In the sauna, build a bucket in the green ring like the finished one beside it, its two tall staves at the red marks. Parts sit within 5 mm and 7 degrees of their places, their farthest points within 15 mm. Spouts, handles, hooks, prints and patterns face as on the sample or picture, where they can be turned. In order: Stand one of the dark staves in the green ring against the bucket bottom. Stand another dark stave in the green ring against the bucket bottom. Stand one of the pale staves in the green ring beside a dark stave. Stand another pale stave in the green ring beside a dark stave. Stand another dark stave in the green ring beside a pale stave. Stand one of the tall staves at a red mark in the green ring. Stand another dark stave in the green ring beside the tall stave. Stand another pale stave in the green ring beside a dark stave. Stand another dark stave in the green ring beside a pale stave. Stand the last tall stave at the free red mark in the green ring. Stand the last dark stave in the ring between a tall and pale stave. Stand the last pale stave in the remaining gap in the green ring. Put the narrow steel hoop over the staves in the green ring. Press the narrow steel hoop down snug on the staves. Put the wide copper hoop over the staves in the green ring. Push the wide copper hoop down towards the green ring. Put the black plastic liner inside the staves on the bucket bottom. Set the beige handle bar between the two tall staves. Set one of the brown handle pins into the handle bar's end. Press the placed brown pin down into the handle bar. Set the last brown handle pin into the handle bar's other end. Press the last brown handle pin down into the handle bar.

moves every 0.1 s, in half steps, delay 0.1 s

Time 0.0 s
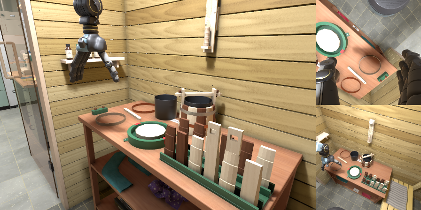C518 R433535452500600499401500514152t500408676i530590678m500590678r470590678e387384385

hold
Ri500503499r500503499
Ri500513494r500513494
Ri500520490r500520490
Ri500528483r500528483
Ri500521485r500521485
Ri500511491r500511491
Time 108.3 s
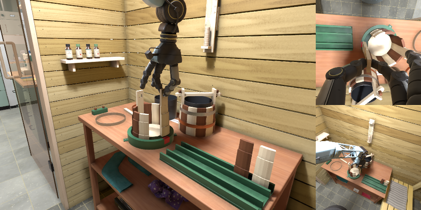C518 R506544428493599507433490573003t500486675i530597676m500512678r470596676e423411382

R498502502
R497504506
R495504509
R494504511498498502500
R495504509
R495508505
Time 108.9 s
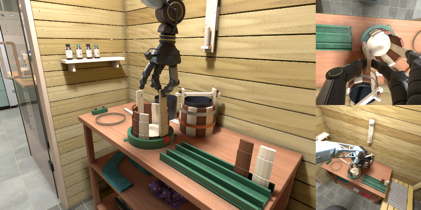C518 R505545430492600506432490573003t500486675i530597676m500512678r470596676e423412383

R496508503
R498508502
R500510502
R500510500
R498510500
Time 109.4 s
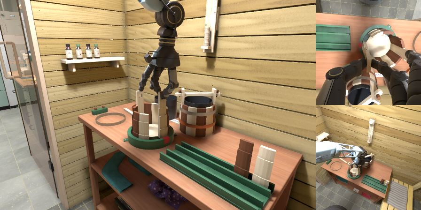C518 R505547430492600506432490573003t500486675i530597676m500512678r470596676e424413384

R498510500
R500512500
R500512500
R498510500
R498510500
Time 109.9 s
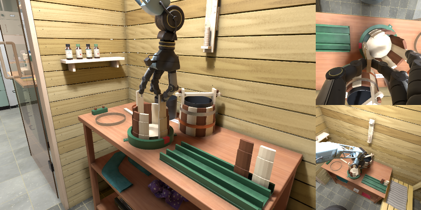C518 R505550430492600506432490573003t500486675i530597676m500512678r470596676e425414385

R500510500
R500512500
R500508502
hold
R500500500
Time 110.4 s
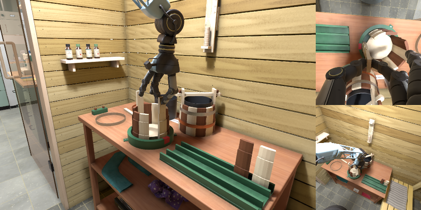C518 R504553431492600506432490573003t500486675i530597676m500512678r470596676e426415385

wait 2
Rt500506498m500489496
Rt500501500m500499500
Rt500499500m500501500
hold
Rt500499499m500500499
Rt500499500m500500499
Rt500495500i500502499m500504500r500502499
Rt500494500i500514492m500506500r500515492
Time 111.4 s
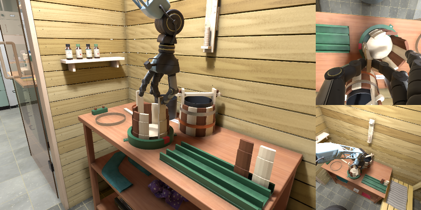C518 R504553430492600506432490573008t500483675i530597676m500515678r470596676e426415385

Ri500520487m500505500r500517490
Ri500520487m500502500r500516490
R500488500t500499500i500514490r500513491
R500468500i500509493r500512490
R507450491500508500500
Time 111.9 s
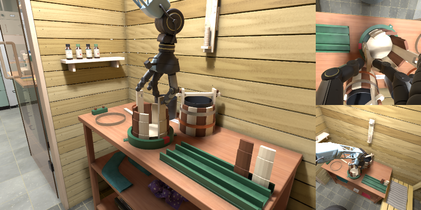C518 R504551431492600506432490573019t500478675i530621660m500520678r470617663e426415385

R522440475500518500500i500502498r500505495e481482489
R544452457500532500500
R560480441500546500500r500502499
R572510429500554500500i500503497
R574526425500556500500
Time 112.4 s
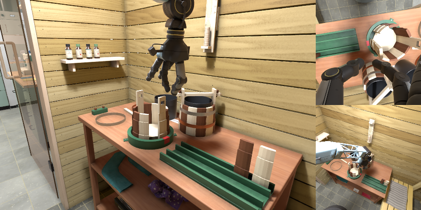C518 R514542421494600508453490588019t500478676i530622660m500520678r470625656e424412382

R574528425500556498500
R572530427498554498500
R574530427498554498500
R572530429500556500500
R574530427500556498500
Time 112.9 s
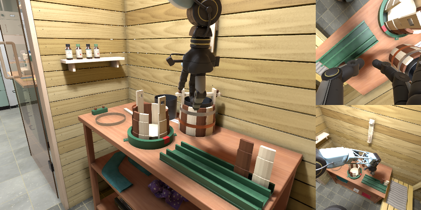C518 R533549402499600509501491600019t500478676i530622659m500520678r470625657e435420380

R574528427500556498500
R572530429500554498500
R572530427498554498500e544550500
R572530429498554498500e544554500
R569528433500554498500e545554494
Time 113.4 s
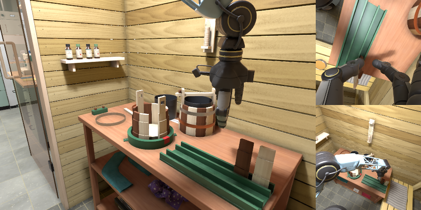C518 R553556383504600508549492587018t500478676i530622659m500520678r470625657e447432379

R560524439500546500500
R544518455500534500500
R525510475498520498500
R510504489
hold
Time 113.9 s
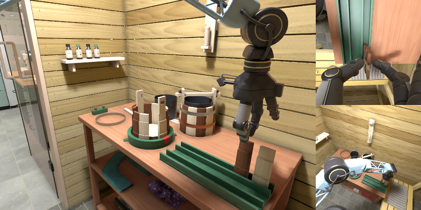C518 R565561372506600506574492567018t500478676i530622659m500520678r470625657e456443377

hold
hold
R501516504
R503536506
R501548504
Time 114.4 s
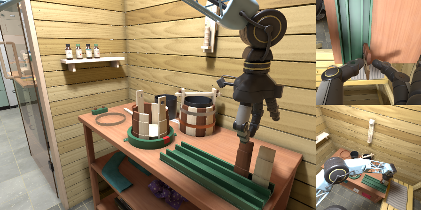C518 R565563372506600506573492567018t500478676i530622659m500520678r470625657e456444377

R500540502
R498522500
R500510500
hold
hold
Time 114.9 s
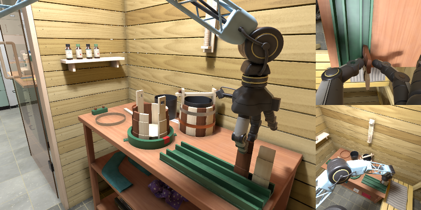C518 R565571373506600505573492567018t500478676i530622659m500520678r470625657e459448378

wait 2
Rt500503500i500503497m500497500
Rt500504500m500496500
Rt500504500m500496500
Rt500504500i500503497m500496500
Rt500504500m500496500
Rt500504500m500496500
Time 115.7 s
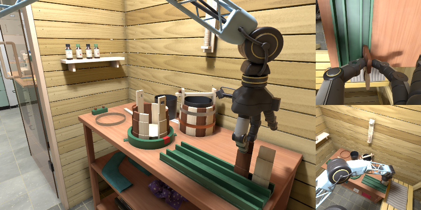C518 R565571373506600505573492567010t500482676i530621660m500515678r470625657e459448378

Rt500502499m500496498
Rt500506497i500501499m500488495r500497503
Rt500511495i500497503m500481491r500493506
Rt500513494i500493505m500480490r500491508
R500488500t500513495i500492506m500480491r500492506
R500468500i500492506r500492506
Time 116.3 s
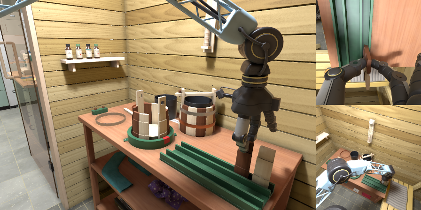C518 R565571373506600505573492567005t500484675i530617664m500513677r470619662e459448378

R494444503500496500500i500492505r500493505
R482428512500492500500
R460430527500484500500
R435450546500474500500i500495503r500501499e447436517
R420468558500466500500i500493504e443438521
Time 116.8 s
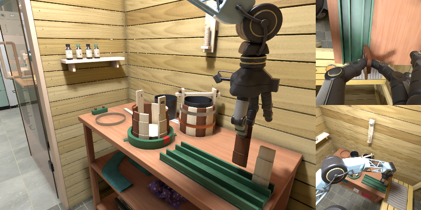C518 R561558375506600506569491572005t500484675i530606671m500513677r470606671e453439378

R413476563500462502500e441440518
R413478563500462502500e442444512
R413478563500462502500e442446511
R413478563500462500500
R413478563500462502500
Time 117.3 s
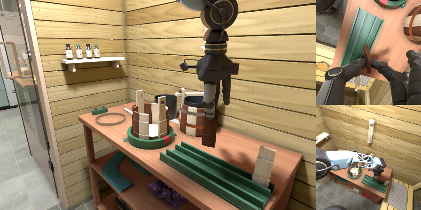C518 R540551391505600508543491590005t500484675i530599675m500513677r470603674e437423381

R413478563500464502500i500498500
R415478563500464502500
R413478563500462502500i500498501
R413478563500462502500i500497501
R415480563500462500500
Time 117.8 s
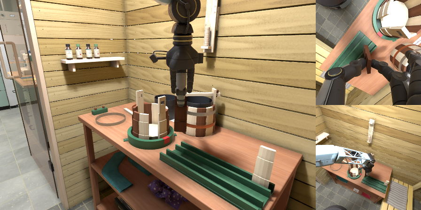C518 R517545407502600509510491599005t500484675i530597675m500513677r470603674e423411382

R415482563500464500500
R424500553500468502500
R444532541500476502500
R469560524500486502500e511516524
R486574512e525526525
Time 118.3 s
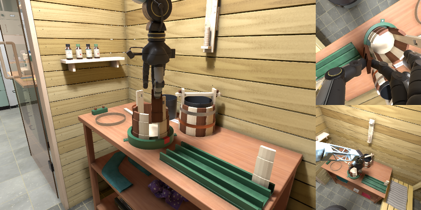C518 R498545421499600509481491598005t500484675i530594676m500513677r470603674e413405382

R496570503e530528520
R500560498502500500500e528526514
R500540498e519516509
R500518500
hold
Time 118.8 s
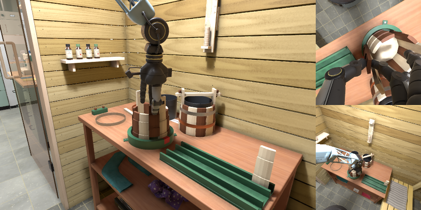C518 R496561422498600509479491597005t500484675i530594676m500513677r470603674e419411387

hold
hold
R500500502498500500500
R499502506
R500502512496500499500
R500502512496500499500
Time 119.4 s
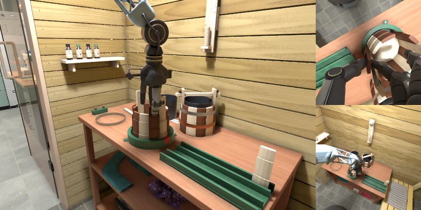C518 R496561423498600508478491597005t500484675i530594676m500513677r470603674e419412388

R498504512496502499500
R499506508496502499500
R499508506
R499510506
R500510502
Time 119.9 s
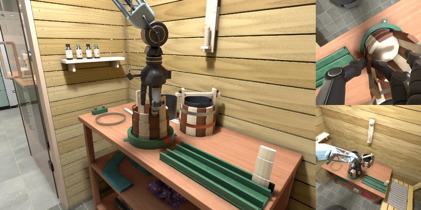C518 R496563425499600505479495598005t500484675i530594676m500513677r470603674e419414392

R500510502
R500512500
R500512500
R500512500
R500510500
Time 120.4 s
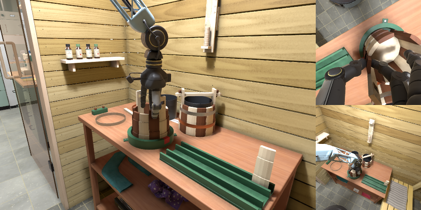C518 R496566426498600505479495598005t500484675i530594676m500513677r470603674e420415393

R498510500
R498512500
R500512500
R500512500
R500508500
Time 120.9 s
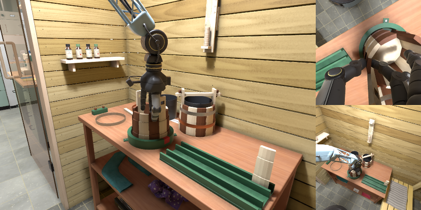C518 R496569426499600505479495598005t500484675i530594676m500513677r470603674e422417394

hold
R500500500
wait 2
Rt500507497m500490496r500503498
Rt500499500m500499500r500501500
Rm500501500
Rt500499500
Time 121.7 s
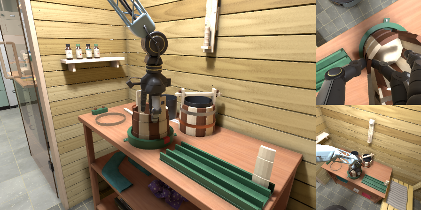C518 R496570426499600505479495598007t500484675i530594676m500514677r470602674e422417394

Rm500501500r500501500
Rt500499500i500502499m500501500
Rt500497500i500504498m500503500r500502499
Rt500496500
Rt500498500i500507497r500506496
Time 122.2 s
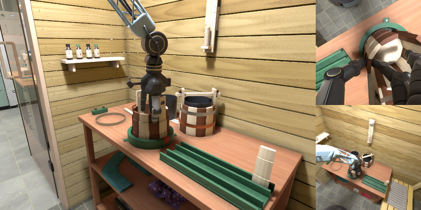C518 R496570426499600505479495598011t500482675i530595675m500516678r470603673e422417394

Rt500499500i500517491m500502500r500508494
R500488500t500499500i500520488r500514489
R500468500i500517488r500512491
R500442500i500512491r500511492
R498422498i500508494
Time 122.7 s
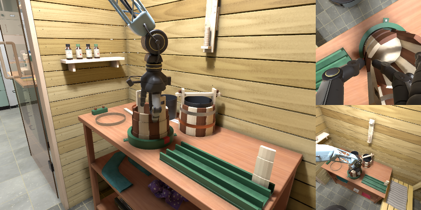C518 R496567426499600505479495598017t500479676i530616664m500519678r470611668e421416393

R500408498
R500406498500500502500r500505496
R516418488500506502500i500501499r500505495
R539440467500514502500i500502498r500505495
R563468448500524502500r500505496
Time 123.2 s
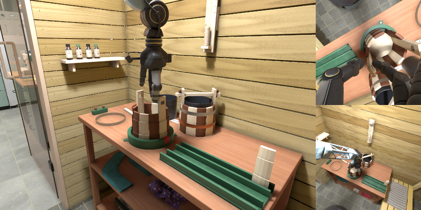C518 R497546425499600505480494598017t500479676i530623659m500519678r470620661e412407387

R577496436500530500500r500503497
R584514432500532500500e546530500
R586518429502532500500r500505496e553534499
R586520429502532500500i500503497r500503497
R584520428500532498500
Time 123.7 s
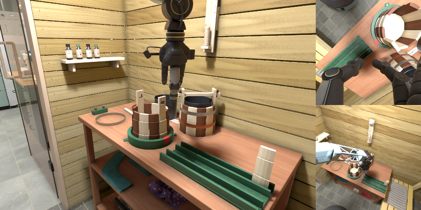C518 R516544409499600506506494600017t500479676i530623659m500519678r470619662e422412384

R584520430500532498500r500505496
R584518430500532498500
R584518428500532498500
R584518430502532498500r500505496
R584518430502532498500
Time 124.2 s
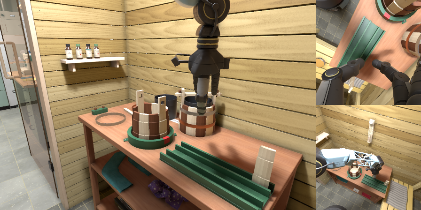C518 R538549391501600506534494594017t500479676i530622659m500519678r470622659e437422381

R584518430500532498500r500502498
R584518430500532498500
R584518430501532496500
R584520430501532496500e555564477
R582522432500532498500e554568475
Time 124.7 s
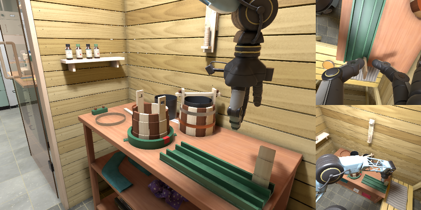C518 R560553373504600506559493580017t500479676i530622659m500519678r470625657e452436375

R566528446500526498500e548562476
R541536465500516498500e532546484
R516532486
R504516499
R500504498500500498500
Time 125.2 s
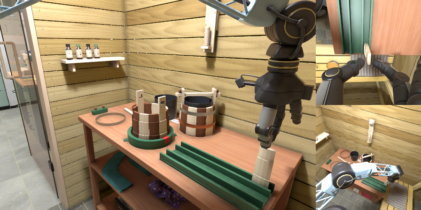C518 R574561362505600506573492568017t500479676i530622659m500519678r470625657e463450370

hold
hold
R502516502
R503534504
R504548503
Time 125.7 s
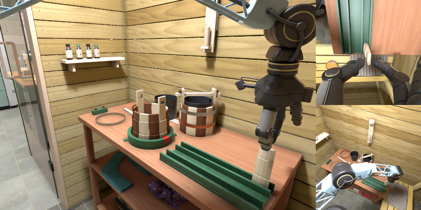C518 R574562362506600506573492567017t500479676i530622659m500519678r470625657e463451370

R502542502
R498524500
hold
R500498500
hold
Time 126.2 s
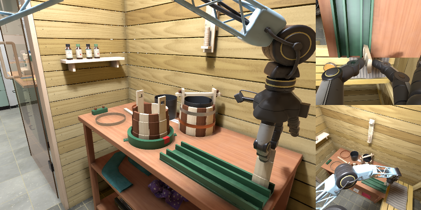C518 R575571362506600506573492568017t500479676i530622659m500519678r470625657e465455370

Rt500501500i500502498m500499500
Rt500504500m500496500
hold
Rt500504500m500496500
Rt500504500m500496500
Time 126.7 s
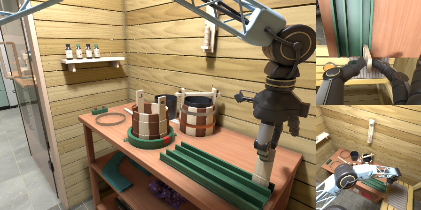C518 R575571362506600506573492567012t500481676i530621660m500516678r470625657e465455370

Rt500504500m500496500
Rt500502499m500496498r500499501
Rt500506497i500500499m500488495r500495504
Rt500511495i500496503m500481491r500493506
Rt500513494i500493505m500480491r500493506
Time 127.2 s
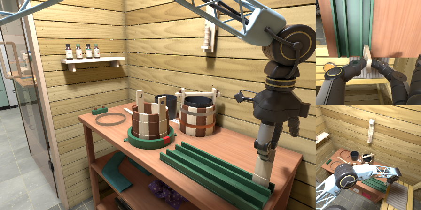C518 R575571362506600506573492568006t500484675i530619662m500513677r470622659e465455370

R498496500t500514494i500494505m500480491r500492506
R498478500i500496503r500492506
R498454502t500513495r500492506
R484434512500502500500i500498501r500492505
R467430524500506500500r500492505
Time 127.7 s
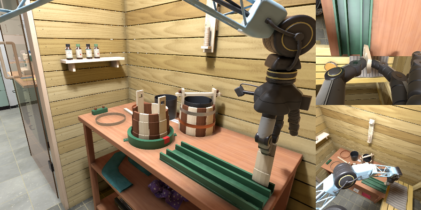C518 R574565362506600506573491567005t500484675i530610669m500513677r470611668e464453370

R444438541500508500500r500493504
R426452555500510500500i500496502r500492504e437430548
R417464564500512500500
R413470565500512500500i500495503r500494503
R411472565500512502500i500495503r500495502
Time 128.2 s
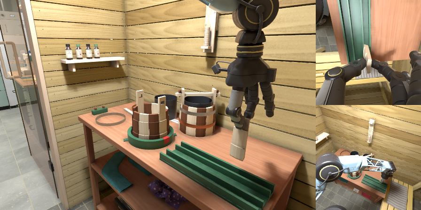C518 R558552375508600506579490561005t500484675i530605672m500513677r470599674e450435379

R411472563500512502500
R412472567500512502500
R412472567500512502500
R413474565500512502500e424458538
R411474565500512502500
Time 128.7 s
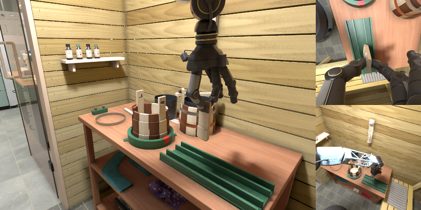C518 R535545391508600505585490552005t500484675i530600674m500513677r470595676e430420388

R410472567498514502500
R412472567500514502500
R413472565500512502500
R413474565500512502500
R411472565500512502500
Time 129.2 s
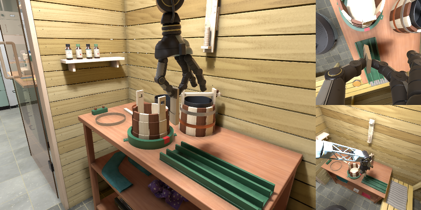C518 R512538408509600504591491541005t500484675i530600674m500513677r470595676e410410395

R410474567500512502500
R413472565500512502500
R413474565500512500500e424478510
R411474565500512500500
R411480565500512502500
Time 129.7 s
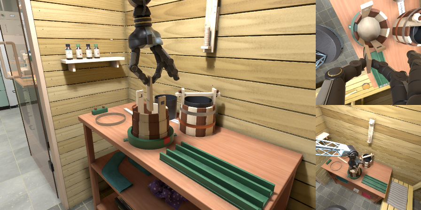C518 R490531425509600503595490531005t500484675i530600674m500513677r470595676e390402396

R419496562500512502500
R426520555500510502500
R446546543500508500500
R466568526
R486580512500502502500
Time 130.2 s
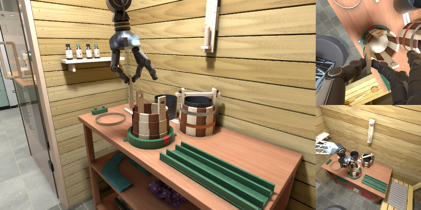C518 R471535438510600502597490522005t500484675i530600674m500513677r470595676e377400399

R494582503
R498578500
R500576500
R502568500
R500554498
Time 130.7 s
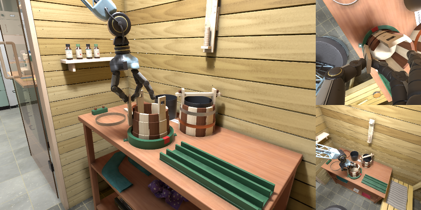C518 R470556439508600502597491522005t500484675i530600674m500513677r470595676e383408409

R498530498
hold
hold
hold
hold
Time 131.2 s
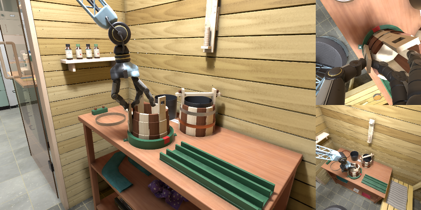C518 R470561439509600502597491522005t500484675i530600674m500513677r470595676e386411411

R502500500
R506500501
R510502499500498502500e505508507
R512502500
R510504499500498502500
R510504499500498502500
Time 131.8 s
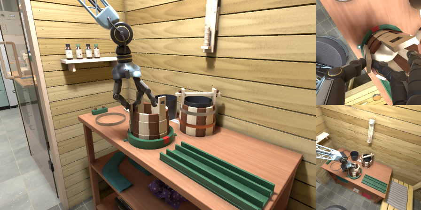C518 R472562439508600502597492523005t500484675i530600674m500513677r470595676e387412412

R510506499
R508508501
R504510501
R502510500
R502512500
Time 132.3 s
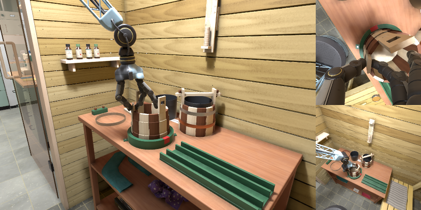C518 R474564439507600502597493524005t500484675i530600674m500513677r470595676e390414413

R500512500
R500512500
R500512500
R500512500
R498512500
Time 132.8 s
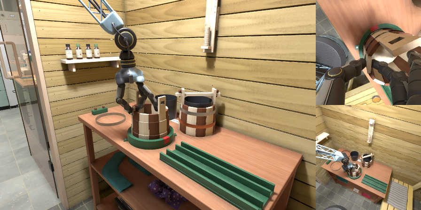C518 R474567439507600502597493523005t500484675i530600674m500513677r470595676e392415414

R498512500
R500512500
R502510500
hold
R500502500
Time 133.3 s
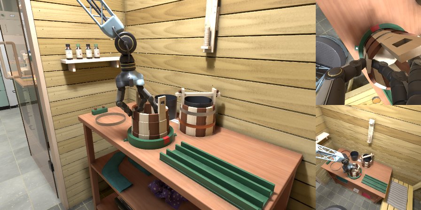C518 R474570439507600502597493523005t500484675i530600674m500513677r470595676e393417416

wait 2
Rm500481492
Rt500501501i500503498m500494499r500505498
Rt500473509i500512493m500522507r500514493
Rt500446508i500515491m500558506r500520489
Rt500434501i500514491m500565503r500520487
Rt500452496m500544497r500515489
